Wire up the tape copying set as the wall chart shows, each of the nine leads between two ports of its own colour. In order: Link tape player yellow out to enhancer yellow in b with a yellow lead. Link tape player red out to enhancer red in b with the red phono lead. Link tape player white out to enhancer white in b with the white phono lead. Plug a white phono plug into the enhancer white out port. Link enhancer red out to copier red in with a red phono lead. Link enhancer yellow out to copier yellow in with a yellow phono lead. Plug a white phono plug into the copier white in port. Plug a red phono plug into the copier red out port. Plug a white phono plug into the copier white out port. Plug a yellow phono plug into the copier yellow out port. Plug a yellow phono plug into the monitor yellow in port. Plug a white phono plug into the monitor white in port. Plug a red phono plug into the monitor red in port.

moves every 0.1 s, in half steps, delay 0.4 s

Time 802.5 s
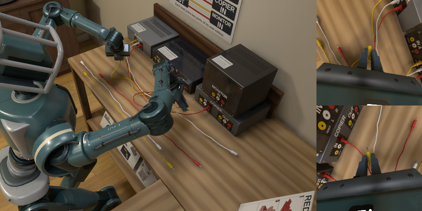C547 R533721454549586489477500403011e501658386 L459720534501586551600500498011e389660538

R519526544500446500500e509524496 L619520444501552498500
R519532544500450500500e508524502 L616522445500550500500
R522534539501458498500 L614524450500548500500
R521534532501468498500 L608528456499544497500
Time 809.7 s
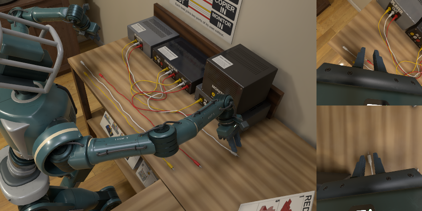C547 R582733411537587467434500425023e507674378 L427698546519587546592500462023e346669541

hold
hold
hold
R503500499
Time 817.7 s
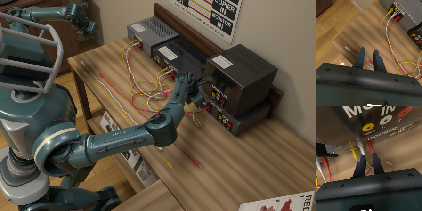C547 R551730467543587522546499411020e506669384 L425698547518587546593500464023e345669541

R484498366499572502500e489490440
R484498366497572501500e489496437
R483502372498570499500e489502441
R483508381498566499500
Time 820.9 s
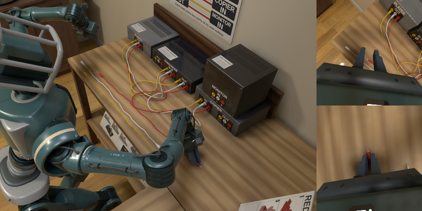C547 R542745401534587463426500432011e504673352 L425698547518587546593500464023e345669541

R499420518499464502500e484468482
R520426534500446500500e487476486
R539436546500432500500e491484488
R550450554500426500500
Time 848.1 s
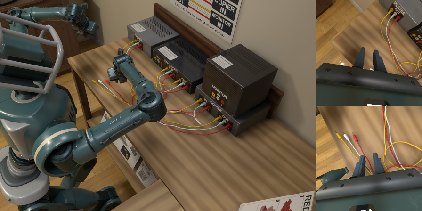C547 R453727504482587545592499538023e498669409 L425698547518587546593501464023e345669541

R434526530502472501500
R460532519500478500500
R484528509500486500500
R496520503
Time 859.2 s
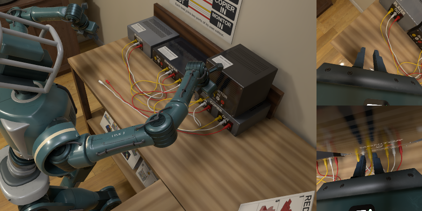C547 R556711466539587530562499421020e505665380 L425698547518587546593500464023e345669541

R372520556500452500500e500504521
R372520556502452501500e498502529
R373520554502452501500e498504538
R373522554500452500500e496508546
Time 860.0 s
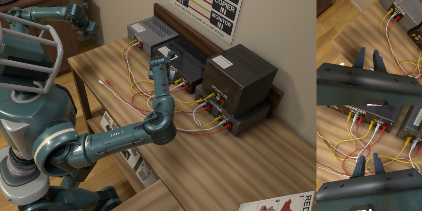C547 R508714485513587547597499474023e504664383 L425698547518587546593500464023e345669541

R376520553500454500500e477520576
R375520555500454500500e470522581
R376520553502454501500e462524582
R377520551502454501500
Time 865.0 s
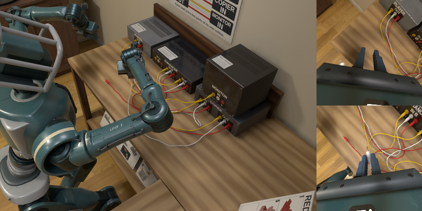C547 R476707489496586551600500509011e502661391 L425698547518587546593500464023e345668541

R619496444500542500500e501502453
R619502444500542500500
R619506444500542500500
R618508446500542500500
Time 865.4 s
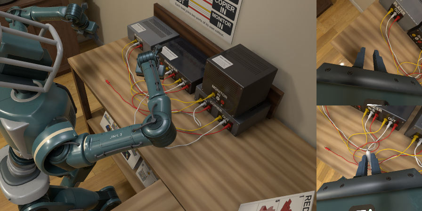C547 R501703478512586549597500476011e504659377 L425698547518587546593500464023e345668541

R618510446498542499500e501506482
R613514447498542499500e500504491
R603516456501538498500e502506501
R587524474501532498500
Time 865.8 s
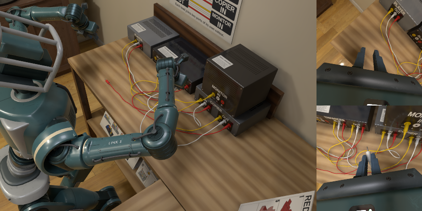C547 R526703466526586543585500448011e504661368 L425698547518587546593500464023e345668541

R568530492498524499500
R545534506498516499500
R530532512501510498500
R518522510501506498500
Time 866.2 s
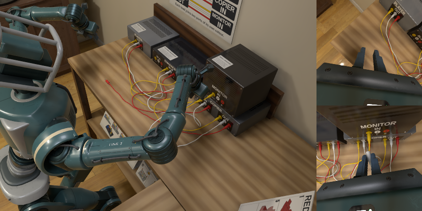C547 R547706457536586535569500428011e504663365 L425698547518587546593500464023e345668541

R511512506
R503506504
hold
hold
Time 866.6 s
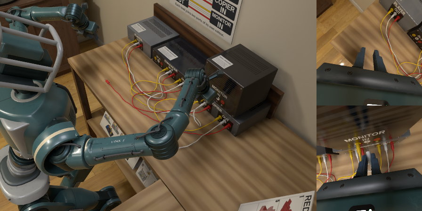C547 R558713457542586529558499419011e506666371 L425698547518587546593500464023e345668541

hold
R502498501
R504500505503502499500
R506502506
R509504505
R511504506
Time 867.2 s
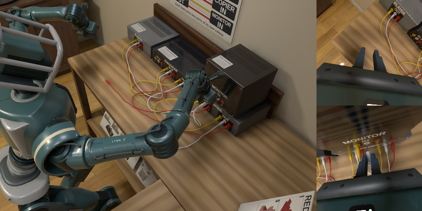C547 R559714458542586529558499418011e506667372 L425698547518587546593500464023e345668541

R511504506
R513502509
R514500512
R519498515
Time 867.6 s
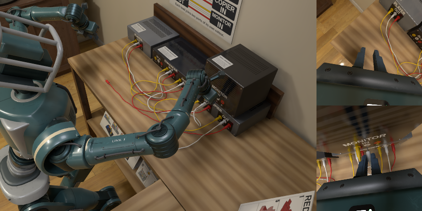C547 R560714459543585530557500418011e506667373 L425698547518587546593500464023e345668541

R521498516
R520498513
hold
hold
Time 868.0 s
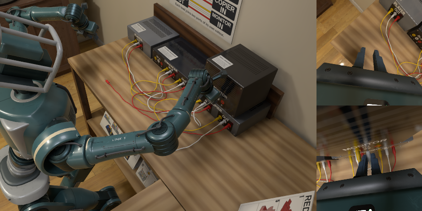C547 R562715460542586529557500418011e506668376 L425698547518587547593500464023e345668541

R513498509
hold
hold
R505498503502500496500
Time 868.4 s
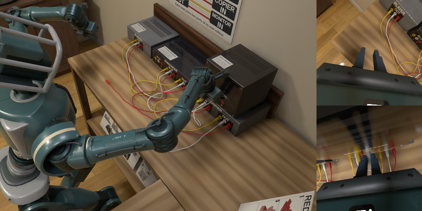C547 R564715461541587528557500418011e506669379 L424698547518587547593500464023e345668541

R498500499500500500500
hold
R498500499
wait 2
R498500499500500500510
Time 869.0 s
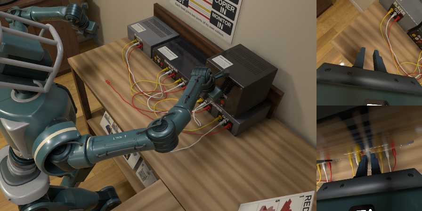C547 R564715461541587528557500418011e506668378 L425698547518587546593500464023e345668541

R498500499500500500509
R498498499
hold
R498494499
R495486497499498502500
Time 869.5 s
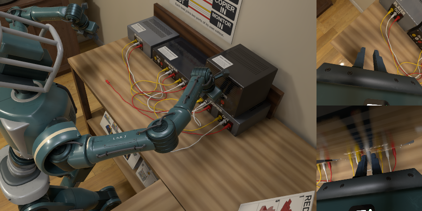C547 R564715461541587529557500418018e506668378 L425698547518587546593500464023e345668541

R478474499500492500500e496482486
R456466506500484500500e494474478
R428472520500474500500
R404490539500464500500
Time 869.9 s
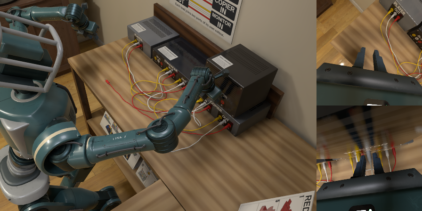C547 R563714461541587528557500418020e506668378 L425698547518587546593500464023e345668541

R387508553500458500500
R382516559500458500500
R378518561500456500503e499498518
R378520561499456502500e498498529
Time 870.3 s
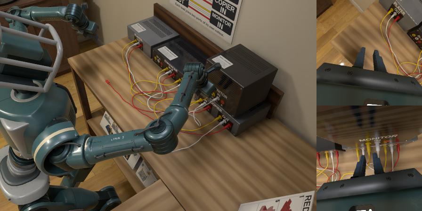C547 R552708463536587534569500427020e505664374 L425698547518587546593500464023e345668541

R378520561499456502500e498500538
R378522561500456500500e499506545
R378520561502458501500e497510551
R378520561502458501500e494510558
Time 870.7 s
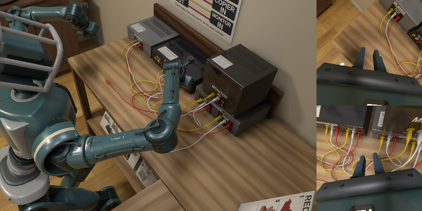C547 R530711474526587543586499449021e505665375 L425698547518587546593500464023e345668541

R378520561500456500500e489510567
R379520559500456500500e484508571
R379520559500458500500
R379520559502458501500
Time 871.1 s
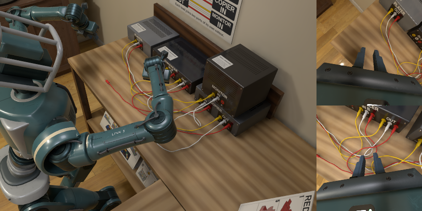C547 R501716488509587549598500482023e505665384 L425698547518587547593500464023e345668541

R379520559500458500500
R381520560500458500500e461520584
R385524556500460500500e455522583
R392528553502460501500e455532575
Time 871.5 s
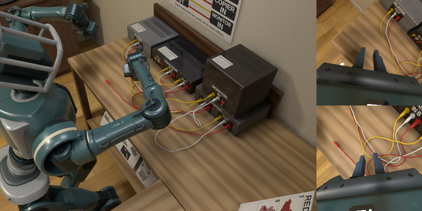C547 R475720501494587549599500513023e502667399 L425698547518587546593501464023e345668541

R414534542502466501500e460538560
R445540527500474500500e471536541
R473538513500482500500e483526523
R491528504500490500500
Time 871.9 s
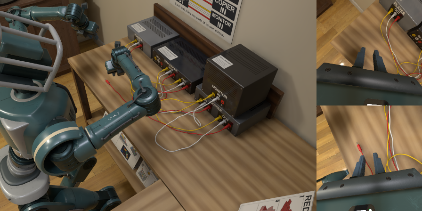C547 R450725513479587545591500543023e494672417 L425698547518587547593500464023e345668541

R499514502
R500504500502498501500
hold
R500500500500500500500
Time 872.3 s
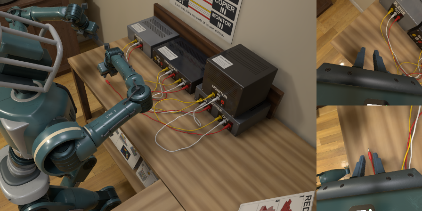C547 R439733518471587540581500558023e487679427 L425698547518587546593500464023e345668541

hold
hold
R499516502
R498532504500498500500
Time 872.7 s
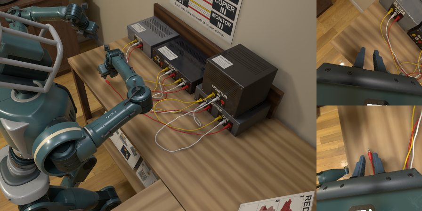C547 R439734518470587540581500559023e487680427 L425698547518587546593500464023e345668541

R496546503
R499550502
R500540500
R500524500
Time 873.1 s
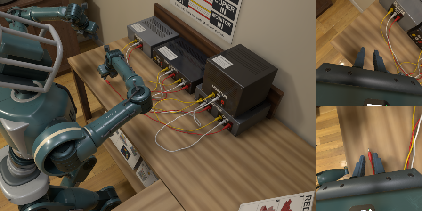C547 R439735518471587540581500559023e487681427 L425698547518587546593500464023e345668541

R500510500
hold
hold
R500504500500500500477
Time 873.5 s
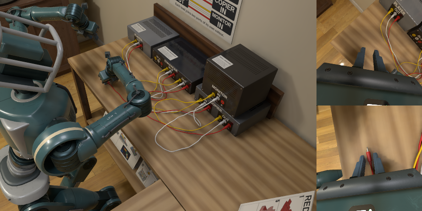C547 R438744518470587540580500560023e486687428 L425698547518587546593500464023e345668541

hold
hold
hold
hold
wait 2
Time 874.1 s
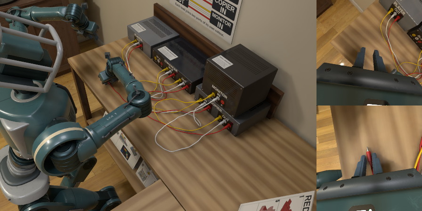C547 R438745518470587540580500560017e486687428 L425698547518587547593500464023e345668541

hold
R499494497
R497480494500502500500
R492456486500504500500e507464492
R491438479500506500500e509450487
R502430471500510500500
R517428464499516502500
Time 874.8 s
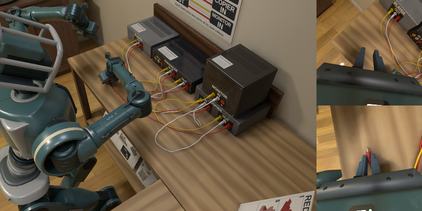C547 R438745518470587540580500560011e486687428 L425698547518587546593500464023e345668541

R547430455499524502500
R573438449500530500500
R593446446500534500500e538454421
R600452445500536500500
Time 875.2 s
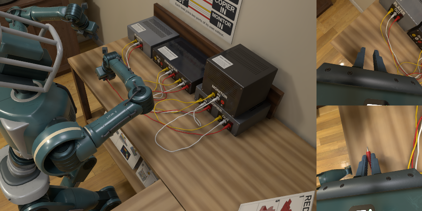C547 R437733514472587542583500556011e489678425 L425698547518587546593500464023e345668541

R606454444498538499500
R607454442498540499500
R608456443499540502500e519474419
R608460443500538500500e513476421
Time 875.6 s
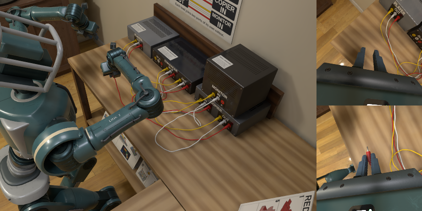C547 R449721505480586546591500540011e497668411 L425698547518587546593500464023e345668541

R609464441500538500500e509482425
R609470441500540500500
R612476440500540500500
R615484439498540499500
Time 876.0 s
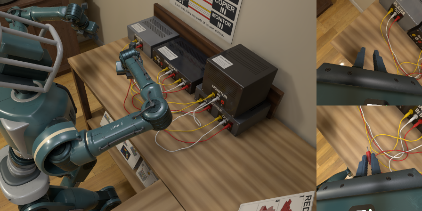C547 R474710492495586550600500509011e502662393 L425698547518587546593500464023e345668541

R616490438498540499500e500500445
R613496438500540500500e499500452
R616502438500540500500e499506456
R616506438500538500500e500510466
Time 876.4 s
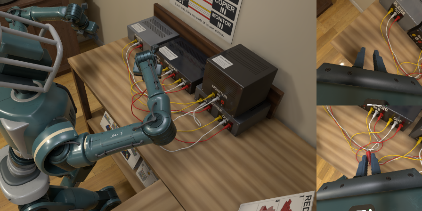C547 R497703479509586550598500481011e504660377 L425698547518587546593500464023e345668541

R613510438498538499500e500512470
R612510440498538499500e500508479
R608514443500536500500
R602516451500534500500
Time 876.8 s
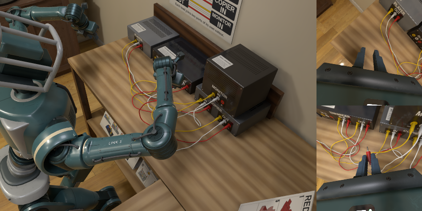C547 R522702466523586545588500453011e504661367 L425698547518587546593500464023e345668541

R585526469500530500500
R565532490498522499500
R545534506499514497500
R530530512501508498500
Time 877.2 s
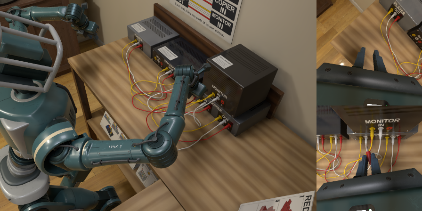C547 R546704454534587536573500431011e504664362 L425698547518587546593500464023e345668541

R518522510500506500500
R508512507
hold
hold
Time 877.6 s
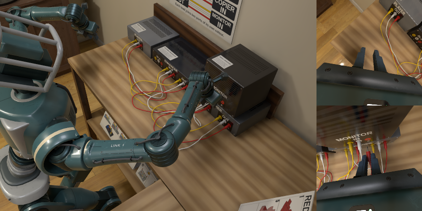C547 R560711451540587530560500420011e506667366 L425698547518587546593500464023e345668541

R500500500
hold
R502502501
R505504503501500498500
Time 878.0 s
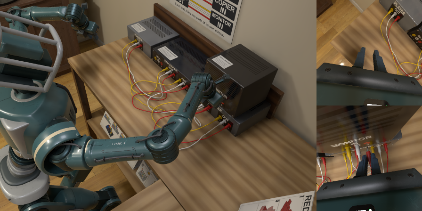C547 R563714452541587529558500418011e506668369 L425698547518587546593500464023e345668541

R510506507
R513506509501500498500
R513504509
R514502508
R517500511
R522500514e498496524
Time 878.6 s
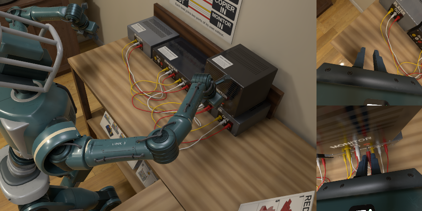C547 R564714452541586529558500418011e506669369 L425698547518587546593500464023e345668541

R522500514
R520500513
hold
hold
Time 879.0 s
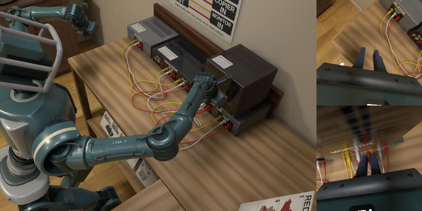C547 R567715454541586529558500418011e507670373 L425698547518587547593500464023e345668541

hold
R505500503504500497500
R500500500501500498500
R498500499500500500500
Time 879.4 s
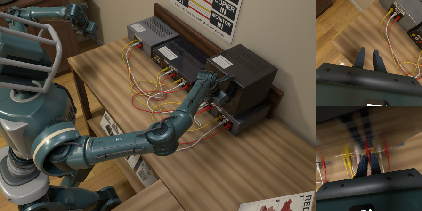C547 R568715455540587528558500418011e506669376 L424698547518587547593500464023e345668541

hold
hold
hold
hold
hold
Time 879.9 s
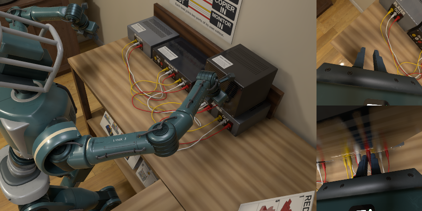C547 R568715455540587528558500418011e506669375 L425698547518587546593500464023e345668541

R496500498
hold
hold
R500500500500500500500
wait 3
R498500499500500500510
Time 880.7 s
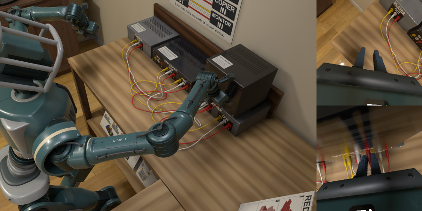C547 R568715455541587528558500418011e506669375 L425698547518587546593500464023e345668541

R498500499500500500509
hold
hold
hold
R498494499
